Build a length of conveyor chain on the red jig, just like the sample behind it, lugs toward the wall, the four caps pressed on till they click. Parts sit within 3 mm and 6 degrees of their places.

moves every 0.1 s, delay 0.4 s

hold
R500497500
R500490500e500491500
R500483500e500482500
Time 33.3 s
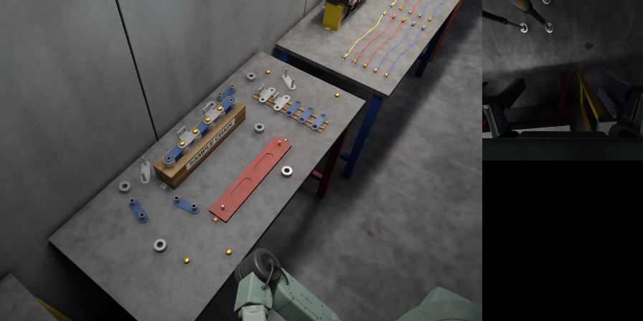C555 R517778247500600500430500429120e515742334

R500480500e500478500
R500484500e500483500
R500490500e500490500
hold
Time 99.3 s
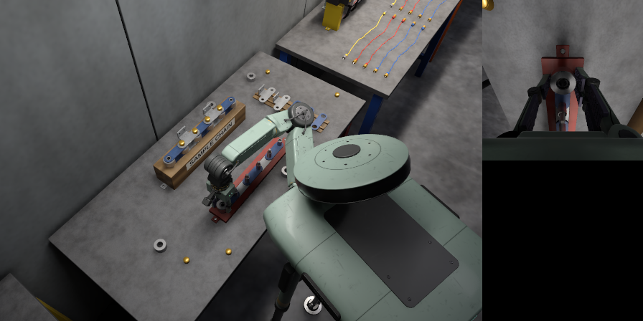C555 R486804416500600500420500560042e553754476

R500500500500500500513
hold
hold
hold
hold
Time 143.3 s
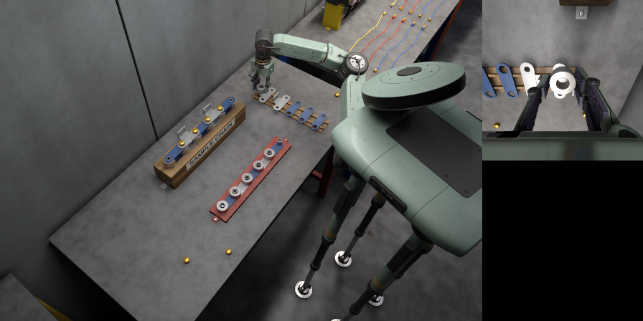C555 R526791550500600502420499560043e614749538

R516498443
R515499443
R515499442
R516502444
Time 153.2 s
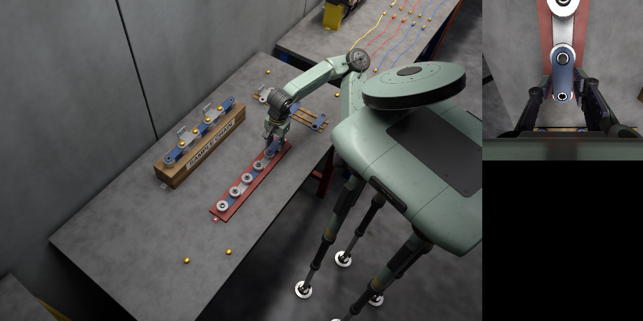C555 R537800484500600500420500560047e610743536

R510476508
R521474518500500500503
R532483526
R539493531
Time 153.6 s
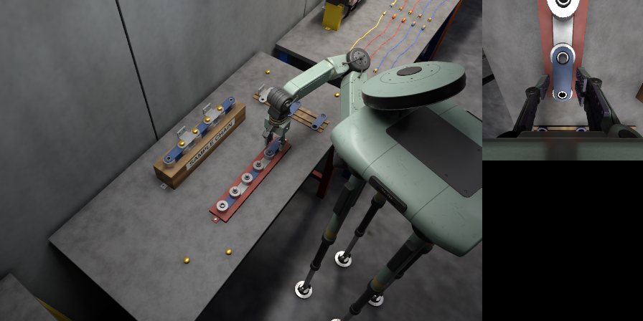C555 R537796484500600500420500560047e611741536

R541501533500500499500e557518486
R542503534e562509476
R543504534e562501467
R542504533e558498462
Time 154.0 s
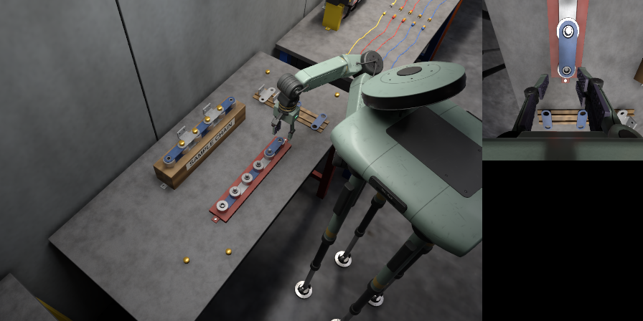C555 R549789493499600500420499560050e628746534

R542505533500499499500e551499460
R541506533e545497458
R540508532e538503462
R537511530e531500464
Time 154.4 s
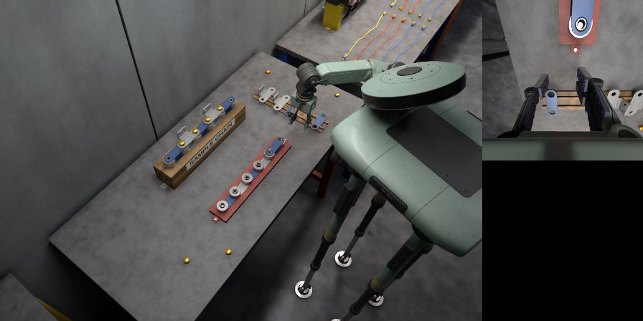C555 R566790507500600500420500560050e654749521

R527514522e521501474
R516514512e511504487
R506510505e505505496
hold
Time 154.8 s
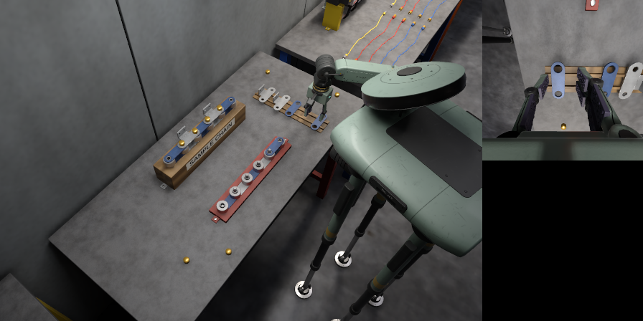C555 R583794521500600499419500559050e670750505

hold
hold
R500507500
R500514499
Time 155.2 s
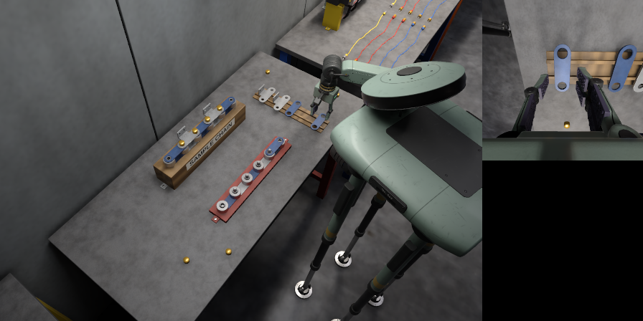C555 R587798524500600500419500559050e673751502

R500520499
R500522498
R499516499
R500509500
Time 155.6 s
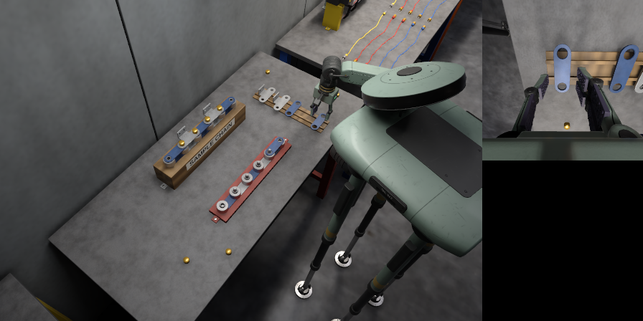C555 R587800524500600500419500559050e673752502

R500503500
hold
hold
R500501500500501500460
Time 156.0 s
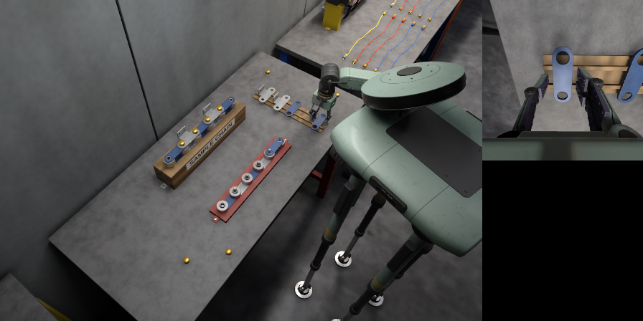C555 R587807523500600500419500559050e674755502

R500501500500501500460
R500501500500500500460
R500501500500500500460
R501502500500500499460
hold
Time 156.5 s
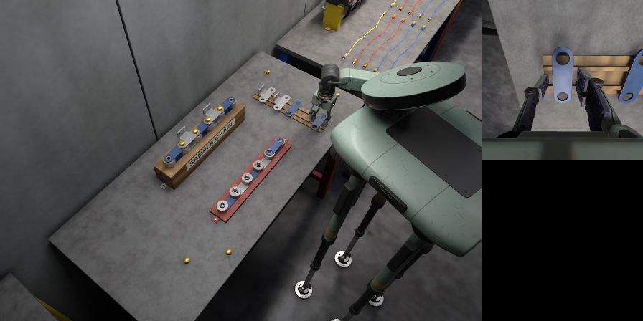C555 R587807523500600500420500560047e674756502

hold
hold
hold
hold
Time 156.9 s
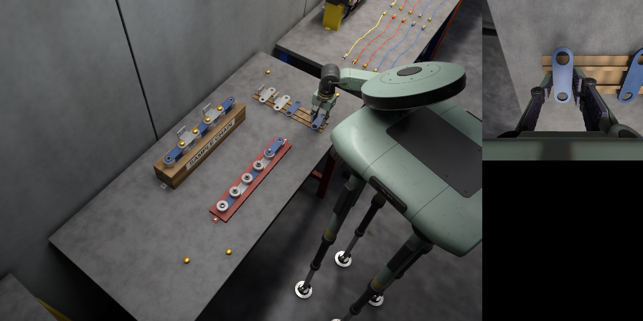C555 R587807524500600500420500560035e674756502

R500493500
R498483498
R489473489
R479470479
R469475470
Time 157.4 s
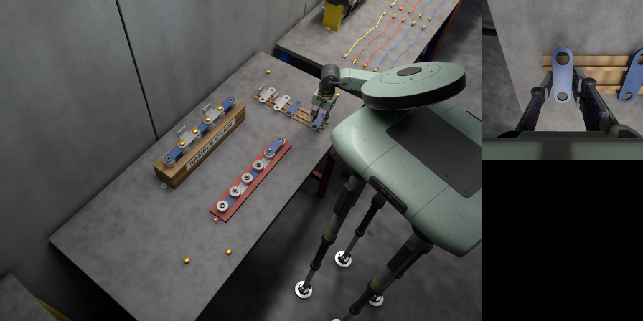C555 R587806523500600500420500560035e674755502

R464484465e471470519
R461491463e466473523
R460494462e459484531
R461496463e453497538
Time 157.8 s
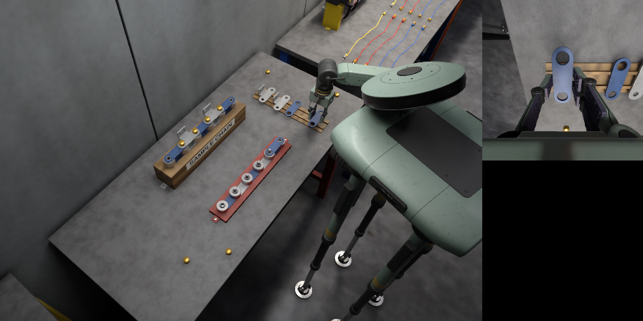C555 R579795516501600501420500560035e668746506

R461496463e446499538
R461496462e439499535
R460496462500500501500e433500532
R461496463e428506528
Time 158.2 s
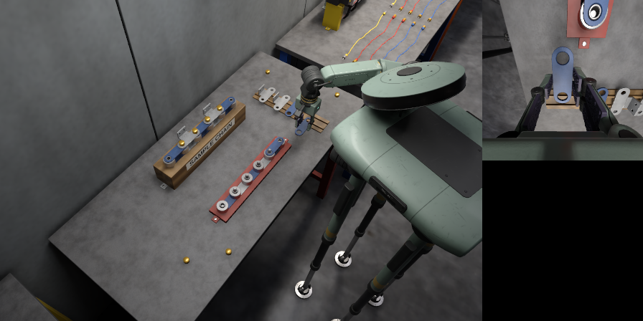C555 R563792500501600501420501560035e650738519

R460496462e424506522
R461496462e424505513
R461495462e428498503
R461496463e430501497
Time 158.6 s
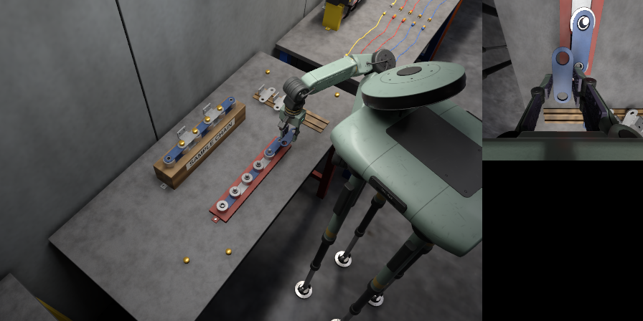C555 R547791485501600501420500560035e622738532

R461497463e433500491
R461501463e433508489
R464504466e442506485
R474509474
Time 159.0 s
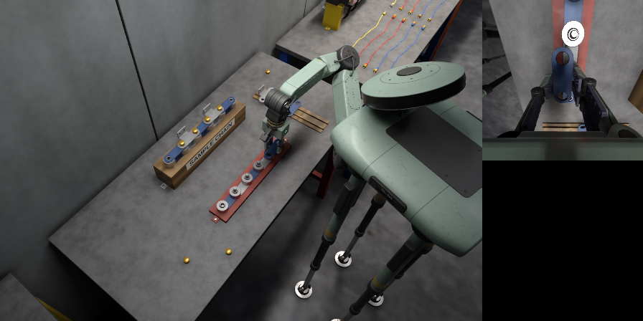C555 R530789469501600501420500560035e591738534

R485511485
R493508495
hold
hold
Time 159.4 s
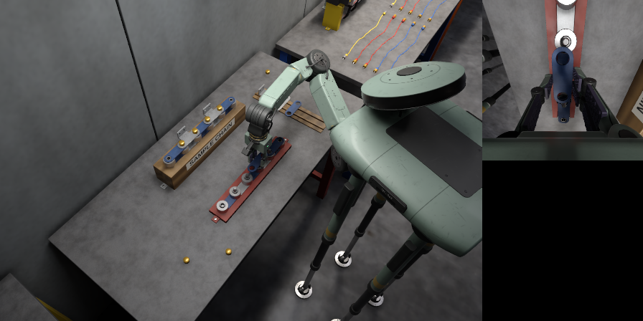C555 R516791455501600501420501560035e567739528

hold
R500500500500501500500
R500503500500502500500
R500510500
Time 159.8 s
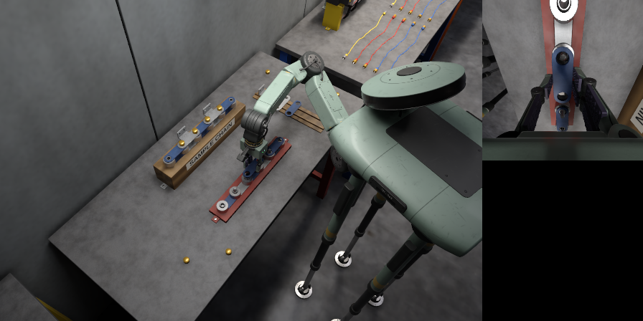C555 R514793454500600500420500560035e565740527

R500517500
R500516500
R500510500
R500504500
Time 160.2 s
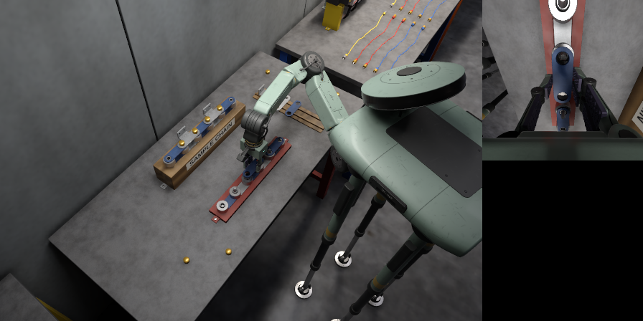C555 R515795454500600500421500561035e565740527

hold
hold
R500500500500500500512
hold
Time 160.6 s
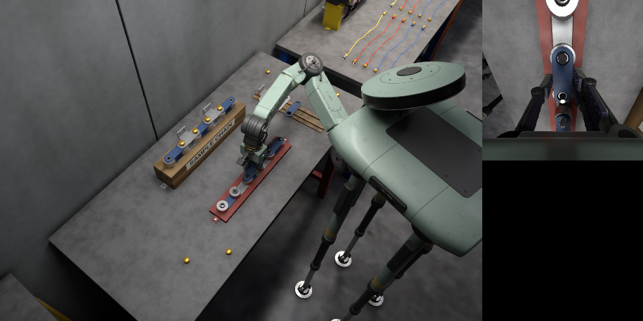C555 R514800454500600500421500561035e565742528

hold
hold
R500499500
R500491500
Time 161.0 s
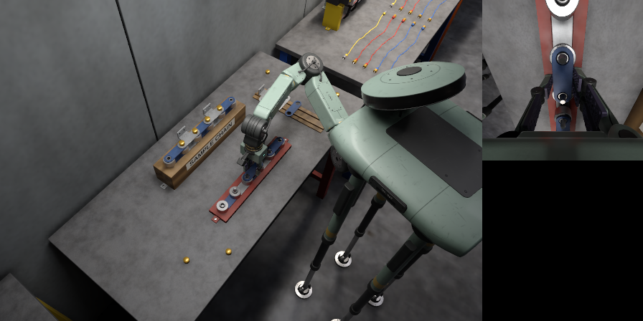C555 R514800454500600500421500561039e565742528

R501482502
R507475513
R514475526500500500503
R520482538
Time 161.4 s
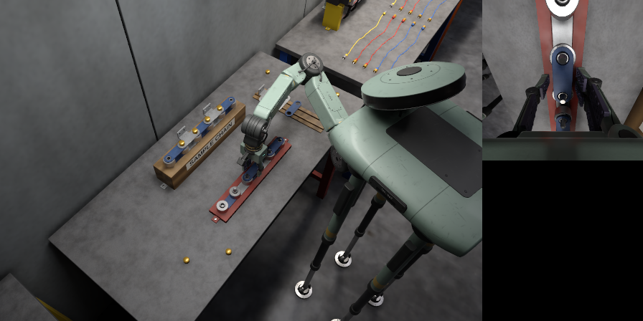C555 R514798454500600500421500561047e565742528

R523492544
R525499548500499499500
R526502549
R525503548e556508507
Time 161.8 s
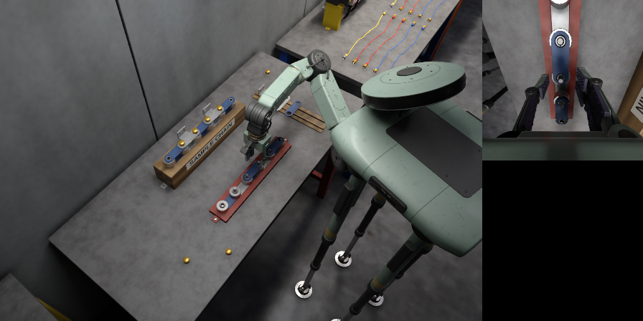C555 R520789463500600500421500561050e577741532

R525503548e559501501
R526503549e561496495
R526503549e556501493
R525502548e553496488
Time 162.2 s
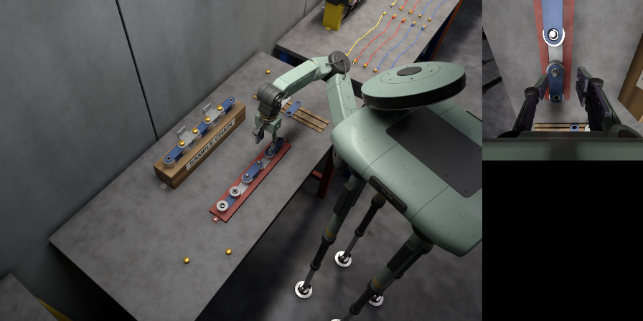C555 R530789483500600499420500560050e599748538

R525502548501499500500e547501488
R525503548e542498485
R526503549e539499484
R525503548e531504487
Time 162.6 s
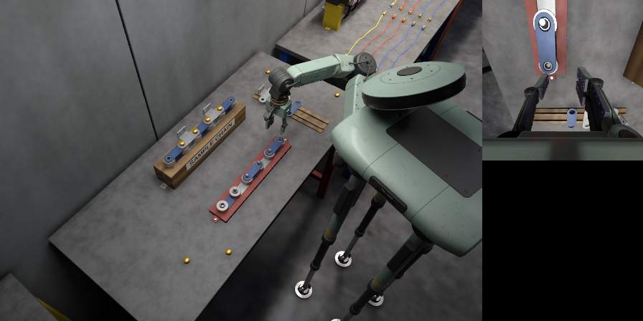C555 R541790503500600499420500560050e623748535

R525504547e527500486
R524507546e524495485
R523510543
R516513530
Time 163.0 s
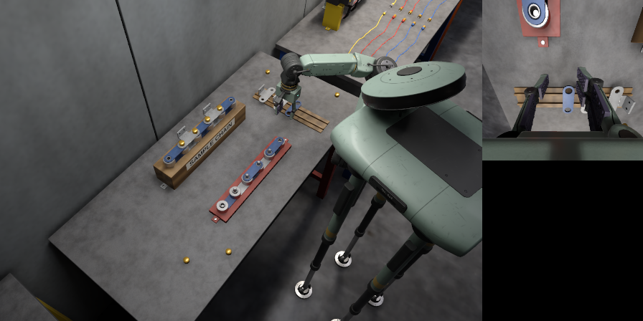C555 R551791524500600500420500559050e640749530

R509515519
R503509508
R501503502
hold
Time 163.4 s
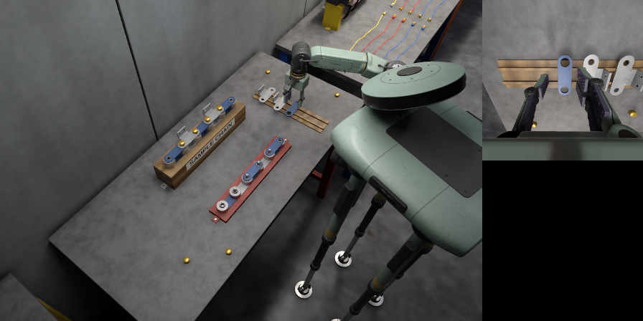C555 R560795541500600500420500560050e648750525

R500500499500499500500
R499500500
hold
R500501500
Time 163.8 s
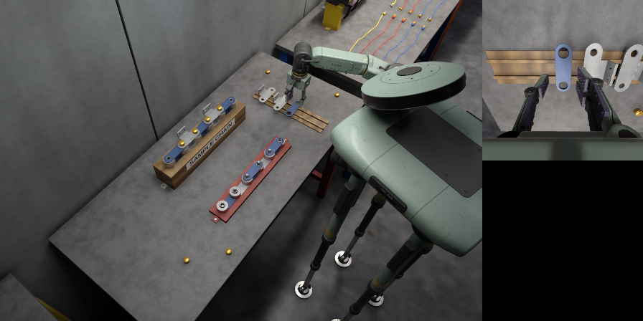C555 R561797543500600500420500560050e649752525

R499507500
R498514500500501500500
R498520500
R499522499
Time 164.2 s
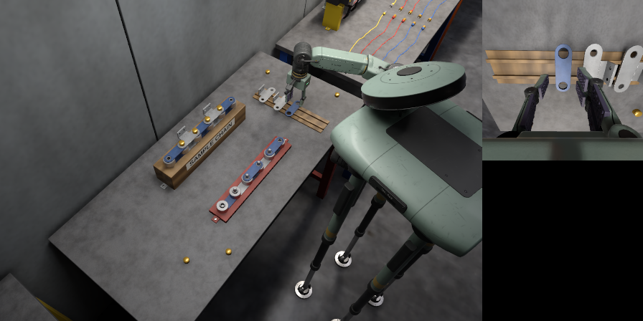C555 R561798543500600500419500559050e649752525

R499516500
R499509500
hold
R500501500
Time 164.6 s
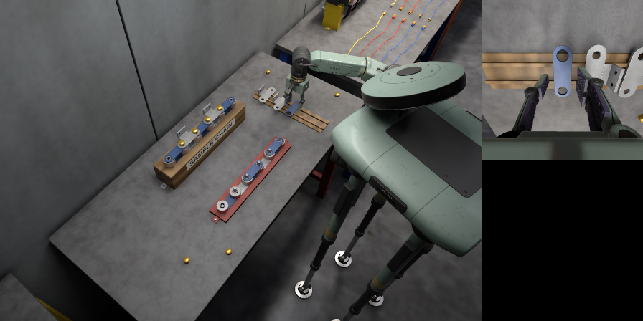C555 R561805543500600500420500560050e649755526

R500501500500500500460
R500501500500500500460
R500501500500500499460
R501501500500500499460
R501502500500500499460
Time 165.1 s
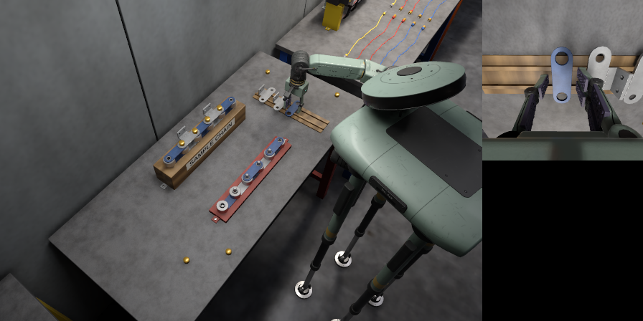C555 R560807543500600500420500559050e649756527

hold
hold
hold
hold
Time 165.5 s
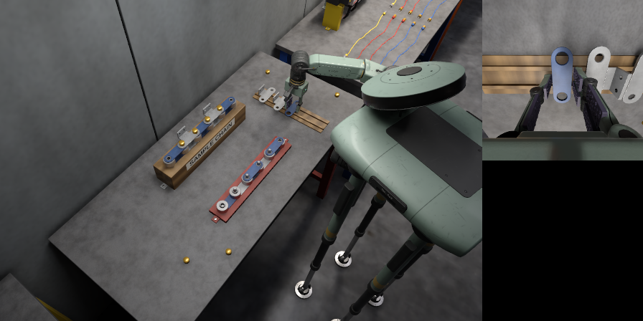C555 R560807543500600501420500560035e649756527

hold
R500493499
R499483496
R492472485
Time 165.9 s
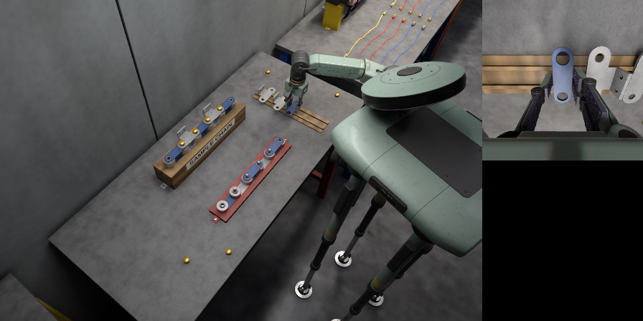C555 R560807543500600501420500560035e649756527

R484468472
R477474461500500500500
R473484456
R472491453
R472494452
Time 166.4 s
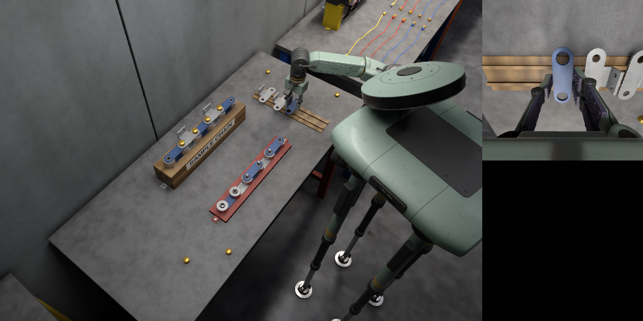C555 R558799539500600501420500560035e646750527

R472495452
R472495452e461490510
R471495451e455497512
R472496453e453496509
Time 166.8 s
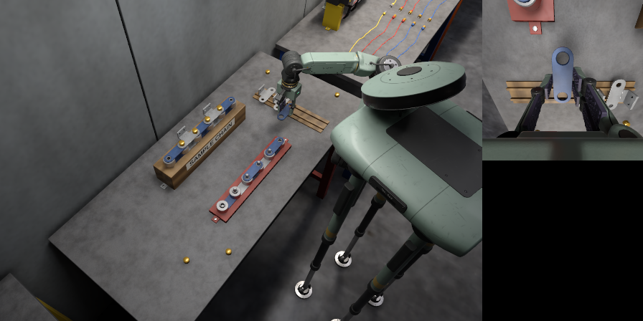C555 R547793520501600501420500560035e634742530

R471496452e447500509
R471495452e444500506
R471495452e439504503
R472495452e441499496
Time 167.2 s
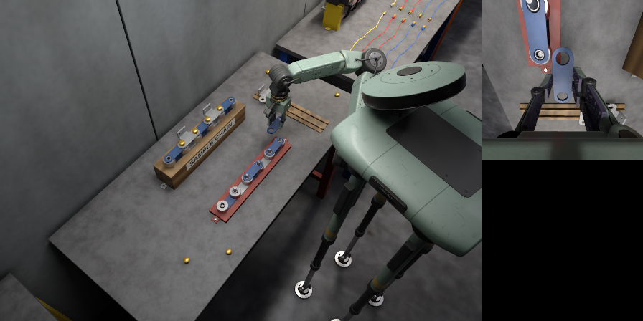C555 R536791500501600501420500560035e616738533

R471495451499501501500e440500492
R472495452e440501487
R472495452e444496482
R472496452e444498477
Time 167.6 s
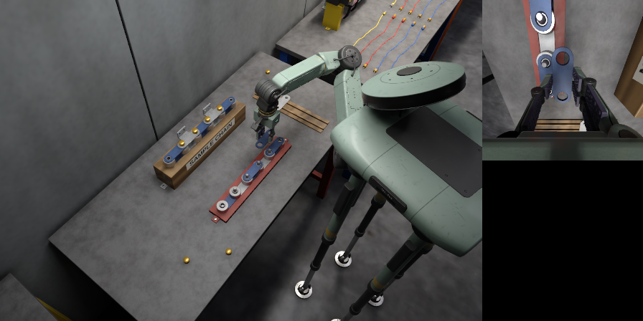C555 R524789480501600501420500560035e591738534

R472495452e443503474
R471496452e448500470
R472496453e456493466
R472498453e456501465
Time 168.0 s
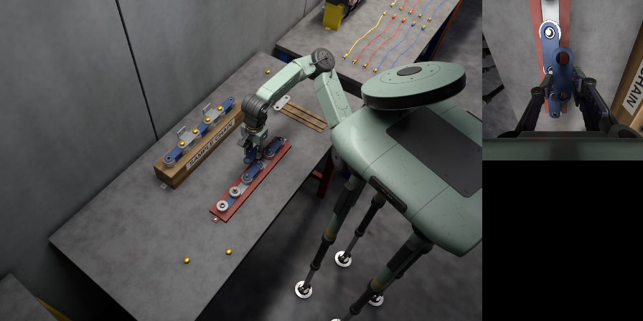C555 R512787460501600500420500560035e567737527

R473505455500500501500e455512465
R475513459e462513468
R483518471
R492517486
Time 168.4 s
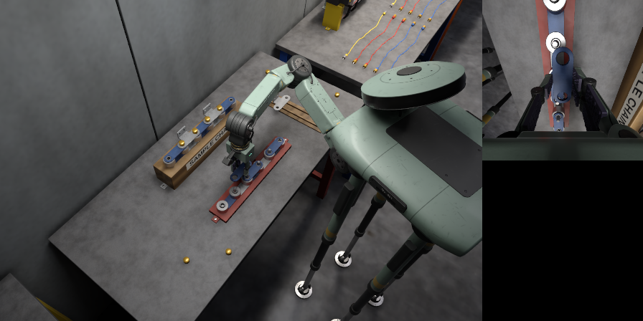C555 R500785440501600500420501561035e546737513

R497511496
R499505500
hold
hold
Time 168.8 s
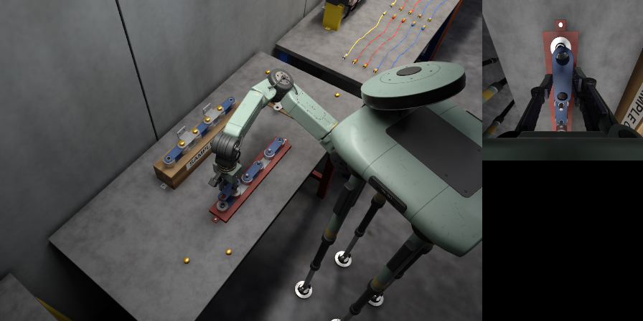C555 R492791425501600501420500560035e534741503

R501500500
R503502499
R503509498
R501517499
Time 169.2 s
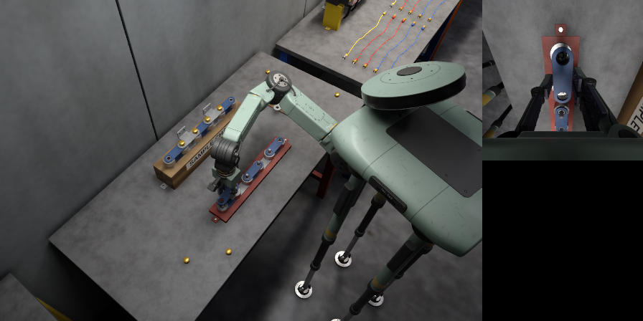C555 R491793424500600500420500560035e534742503

R500517500
R500511500
R500504500
hold
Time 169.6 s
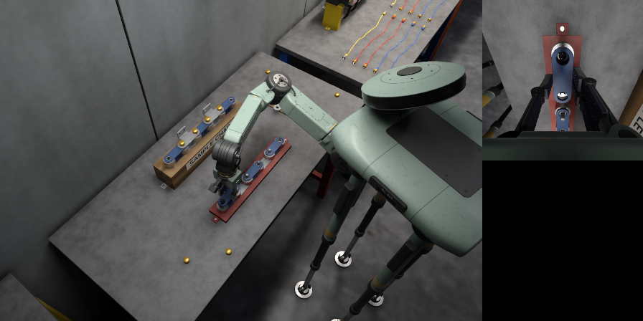C555 R492797424500600500420500561035e534743503

hold
R500500500500499500512
hold
R500500500500500500500
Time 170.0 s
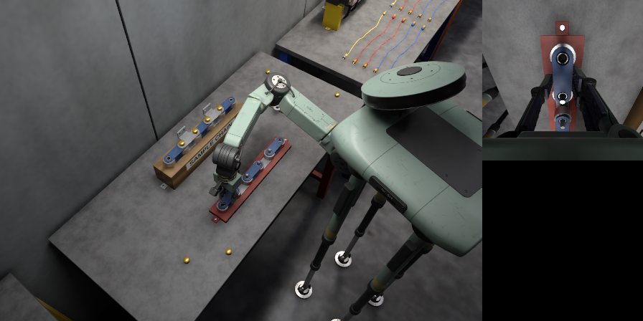C555 R492799424500600500420500560035e533745504

hold
hold
hold
R500495500
R500486500
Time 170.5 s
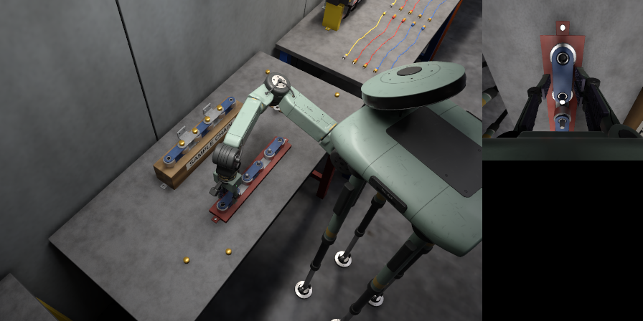C555 R492800424500600500420500560047e533745504

R503477508
R507472522
R512477536500500500475
R516486547
R518495551
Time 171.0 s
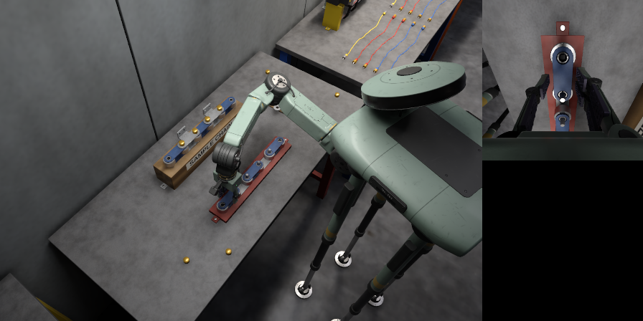C555 R492796424500600500420500560047e535742504

R519498555
R519500555e540514534
R519501554
R519501553
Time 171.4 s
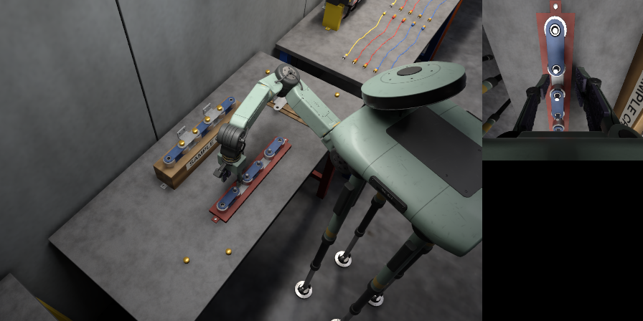C555 R497788440499600500420500560040e548741517

R519500553e548503522
R519500554e553496518
R518500553e548501514
R518501553e547500510
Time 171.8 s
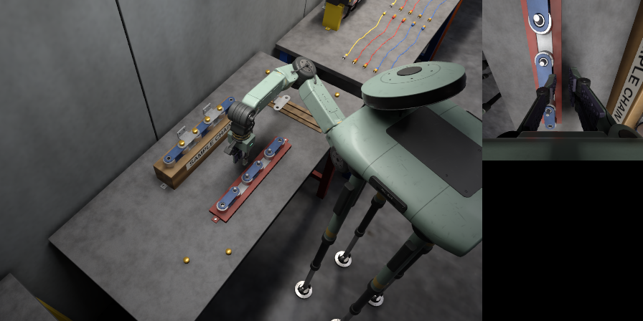C555 R505788462499600500420500560022e565747530

R518501553e548496506
R519500553e544499504
R519500553e543498501
R518501553e540495498
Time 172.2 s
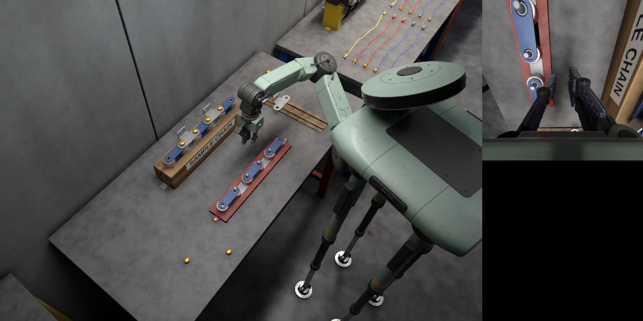C555 R513787484500600500420500560022e587747537

R518500554e535499498
R516500553e527505499
R514500554e523500497
R511500556e517493495
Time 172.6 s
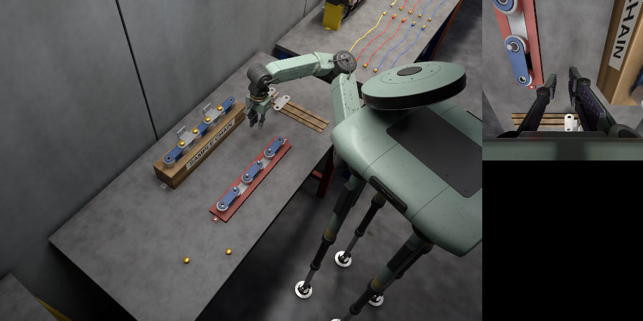C555 R521788507500600500420500560022e606746538

R508500555e510495497
R504501556
R499501556
R495503555
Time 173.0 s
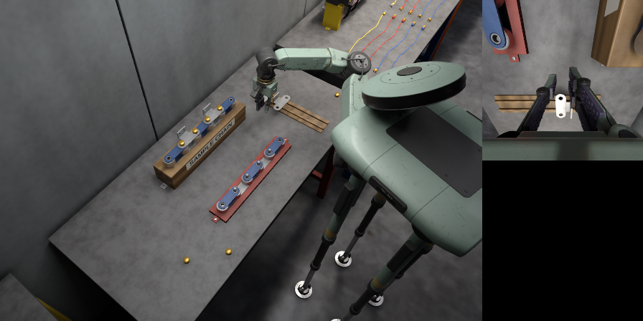C555 R527788529500600500420500560022e616746537

R492505552
R492510543
R493515528
R496514514501500500500
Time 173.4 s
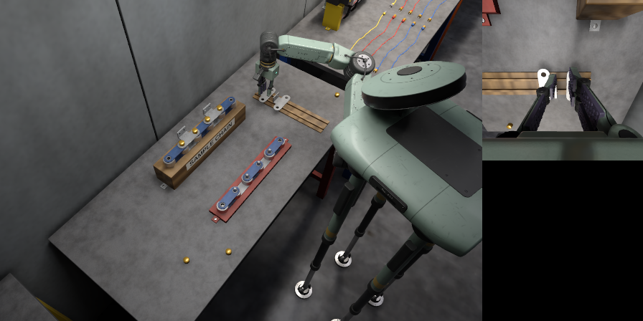C555 R529788553500600500420500560022e614748537

hold
hold
hold
R499500500
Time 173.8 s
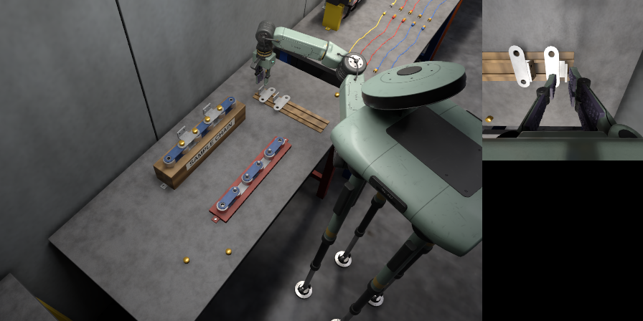C555 R526793568500600500420500560022e609751539

R499504500
R498510500
R499517499
R499523499
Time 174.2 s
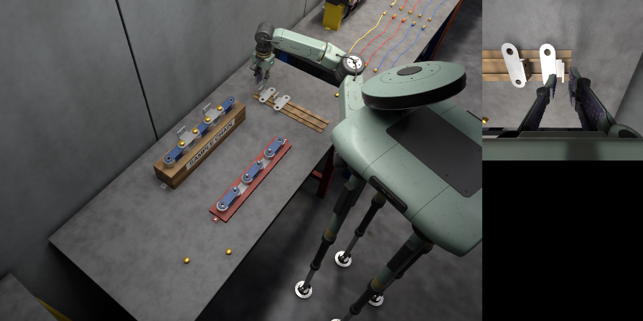C555 R526793569500600500420500560022e609751539

R500523500
R500518500
R500510500
hold
